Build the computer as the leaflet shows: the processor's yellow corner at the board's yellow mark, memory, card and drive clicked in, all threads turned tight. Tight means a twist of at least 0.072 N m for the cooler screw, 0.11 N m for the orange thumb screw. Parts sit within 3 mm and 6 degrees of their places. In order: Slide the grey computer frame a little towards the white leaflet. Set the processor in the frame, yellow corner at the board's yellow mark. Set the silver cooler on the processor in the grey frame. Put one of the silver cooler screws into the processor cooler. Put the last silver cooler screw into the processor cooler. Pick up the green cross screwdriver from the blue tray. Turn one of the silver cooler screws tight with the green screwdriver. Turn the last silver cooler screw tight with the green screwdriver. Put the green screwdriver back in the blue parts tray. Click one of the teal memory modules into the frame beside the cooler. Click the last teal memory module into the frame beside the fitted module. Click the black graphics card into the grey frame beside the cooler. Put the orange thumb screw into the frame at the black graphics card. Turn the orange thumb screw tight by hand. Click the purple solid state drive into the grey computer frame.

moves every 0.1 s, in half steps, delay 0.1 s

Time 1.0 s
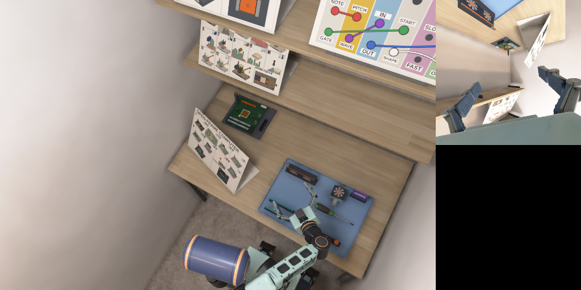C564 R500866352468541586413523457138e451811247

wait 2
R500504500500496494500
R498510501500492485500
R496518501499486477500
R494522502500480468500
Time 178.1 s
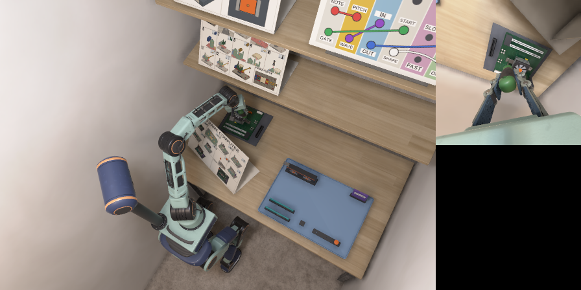C564 R447905479512597521401513496031e381821400

R497508501499504504500
hold
hold
hold
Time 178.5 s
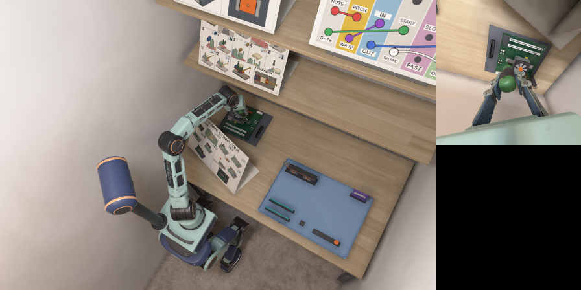C564 R447905479513597520401513501031e380822401

R496498499
R494488498499492502500
R493486497494452493500
R495492496489410483500e513492488
R497500497488390481500e516492487
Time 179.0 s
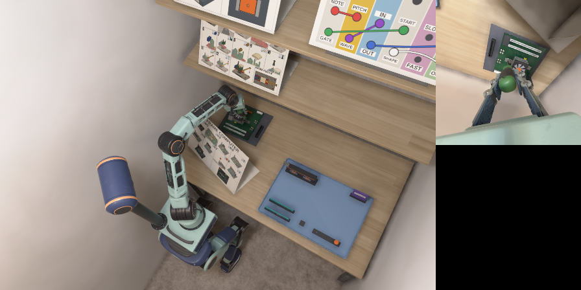C564 R446904479511597520402514485031e381821400

R494500498488386481500
R497500497489388479500
R498500495489388479500
R498500493487388478500
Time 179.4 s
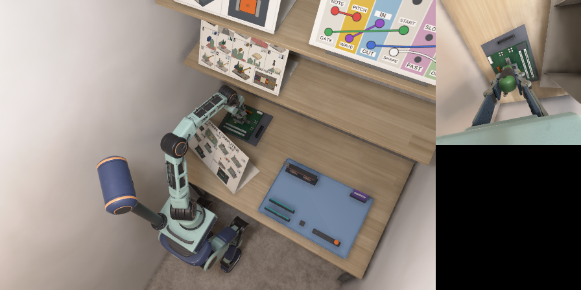C564 R445904479509598520449522417031e385819397

R500500494487390478500
R500502496487388478500
R502500494486386480500
R504500495486386480500
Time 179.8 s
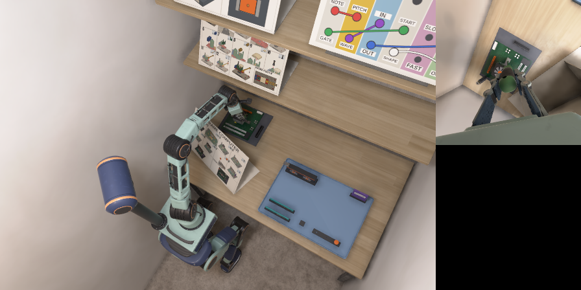C564 R445904477510598518533514407031e388818394

R504500495487388478500
R503500497487386478500
R505498498487386478500
R507500498489390479500
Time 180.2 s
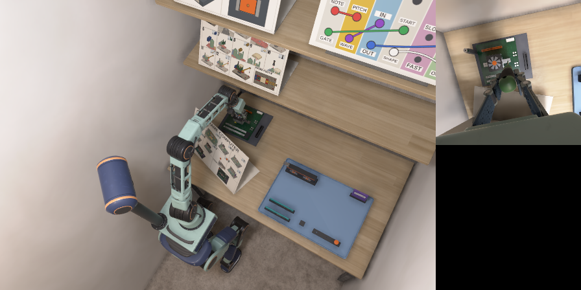C564 R446904476510598516594496465031e392817392

R504500500489388479500
R504498501486390480500
R506498502486390480500
R506500502487386478500
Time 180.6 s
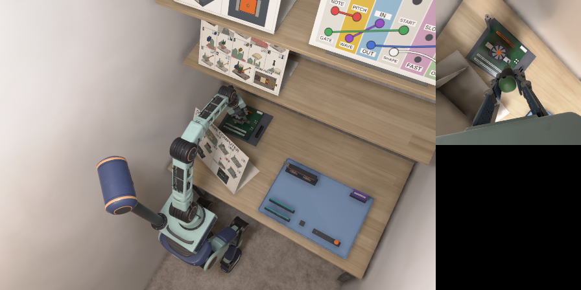C564 R447904476512598516586481547031e396817389

R505498504487386478500
R502498505487388478500
R500500504488396481500
R499500502493436489500
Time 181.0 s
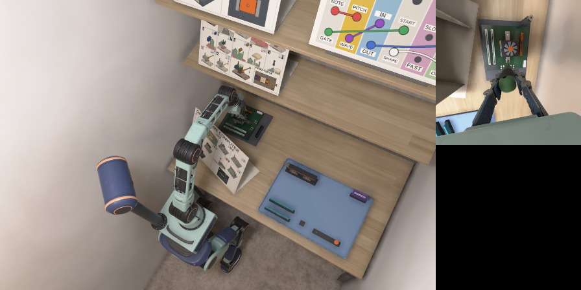C564 R448904477513598517516481597031e400817388

R500498500500478496500
R500498500500496500500
R500500500
R500502500500500500500
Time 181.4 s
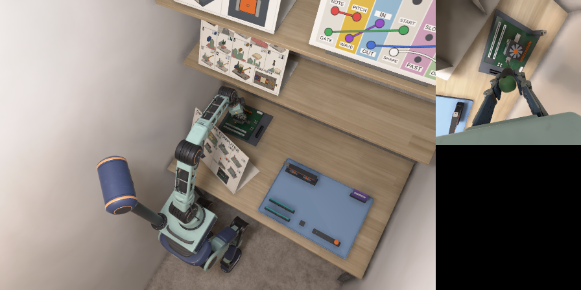C564 R448903478513597519487483598031e401817386

R500500500
hold
hold
R502502501
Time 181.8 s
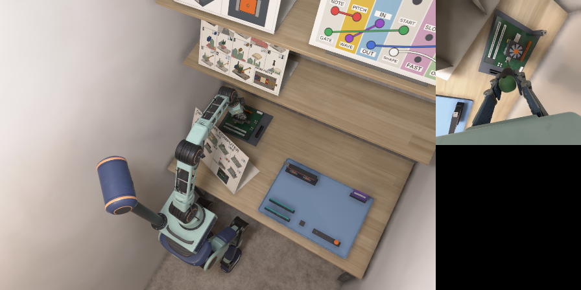C564 R448903478513597519486483598031e401817386

R504502501
R504502501
hold
R502502501
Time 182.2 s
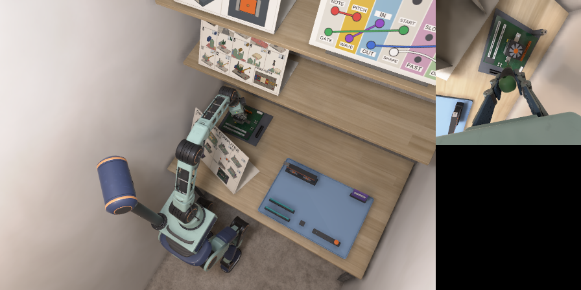C564 R448904478513597519487483598031e401817387

R501504503
R501508503
R499506502
R499506502
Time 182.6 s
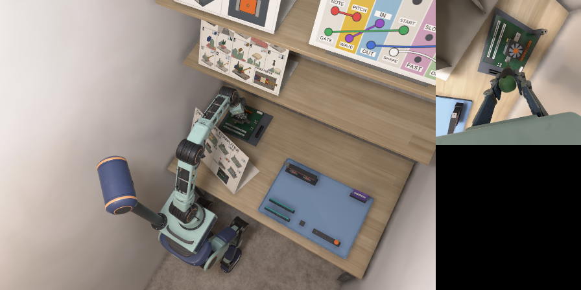C564 R449905478513597518487483598031e402818387

R499508502
R499508502500500500500
R501508503
hold
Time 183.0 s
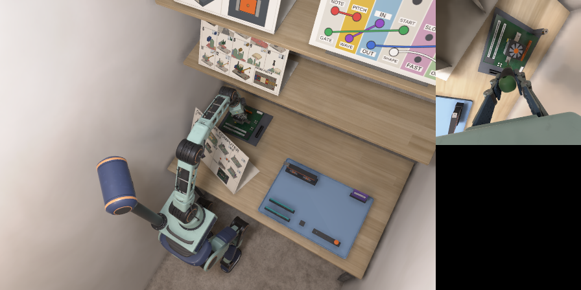C564 R448905478514597518487484598031e402818388

hold
R500508500505546508500e485500507
R499510497511592517500
R497508497513606518500
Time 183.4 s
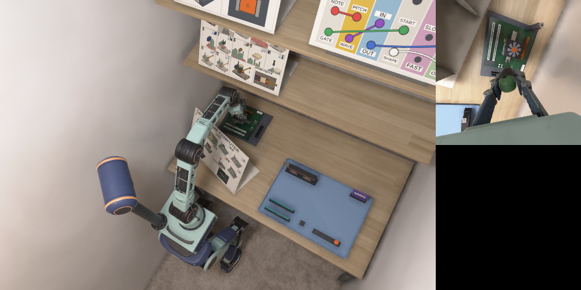C564 R449905478513598518512481597031e401818388

R496508499512606519500
R496508499514608520500
R494508498514610520500
R494508500514610520500
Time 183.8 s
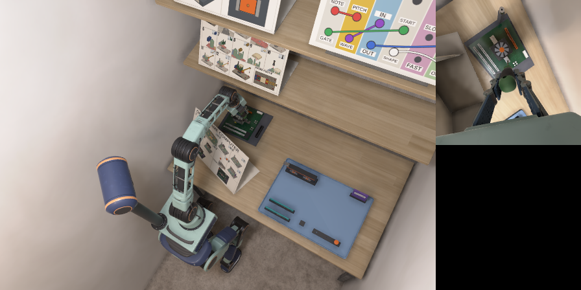C564 R448906477513598516581480556031e397818390

R495508502514608520500
R495508502513610522500
R495508502513608522500
R494508504513610522500
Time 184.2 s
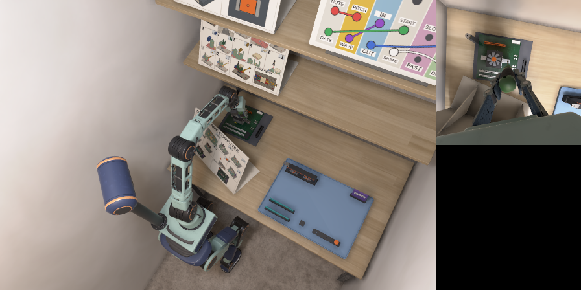C564 R447906477511598516597493476031e393818392

R493508506511610521500
R493506506513612522500e478504518
R495506507513610522500
R495506507513608522500
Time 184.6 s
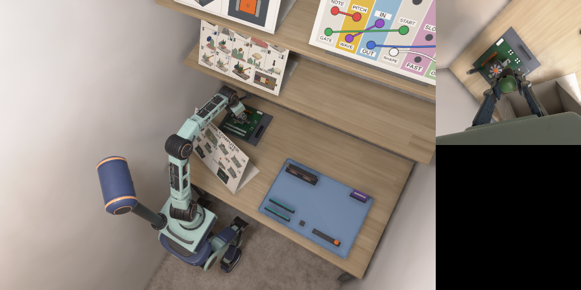C564 R446906477510598517548510413031e390819395

R497506507513610522500
R499506508513610522500
R501506509513608522500
R502506507513610522500
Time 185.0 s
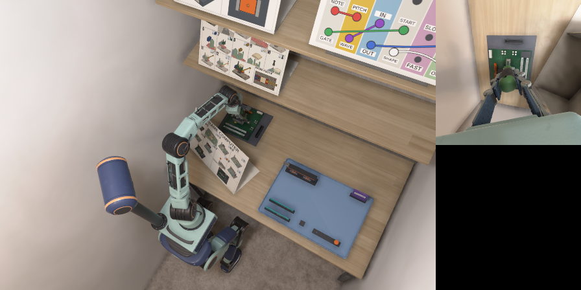C564 R446906479510598518467521408031e386820397

R502506507514610520500
R502506505514610520500
R502506505513610522500
R503506503513612522500e475514521
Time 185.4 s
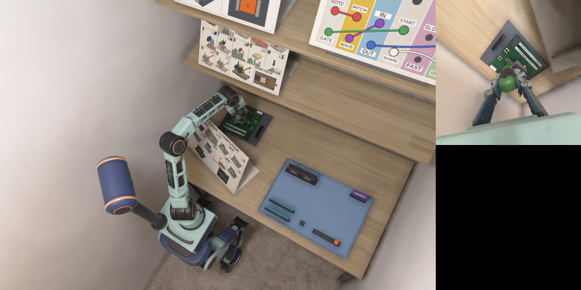C564 R447906479511597520408518466031e382821400

R503508503513610522500
R502508501513608522500
R502508501512602519500
R499508502508562514500
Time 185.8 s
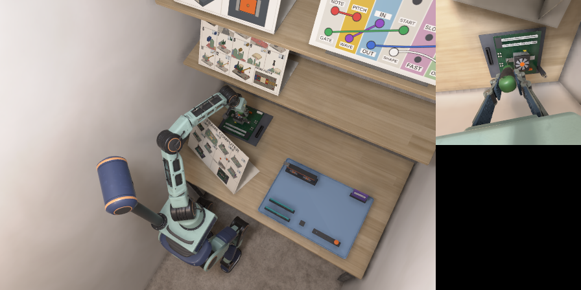C564 R448905479513597520411502546031e377824404

hold
hold
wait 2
R496496500
R494486500500492500500
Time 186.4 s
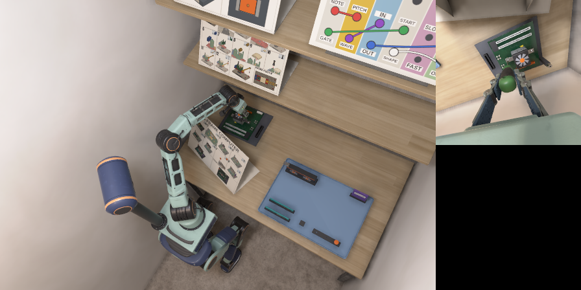C564 R448905479514597519421499562031e376825405

R492484499497454492500
R494492500490414486500
R496500500487396482500
R496500500488390481500
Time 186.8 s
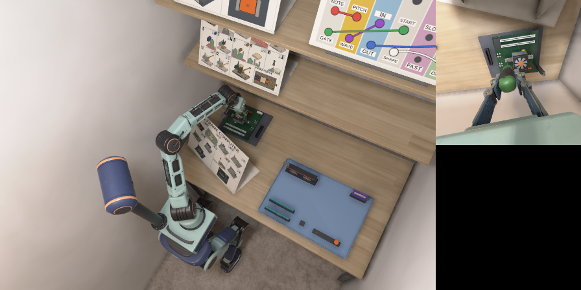C564 R447903479512597520405505532031e377823403

R494498500489390479500
R494500498489392479500
R495502496488392481500
R496500494488390481500
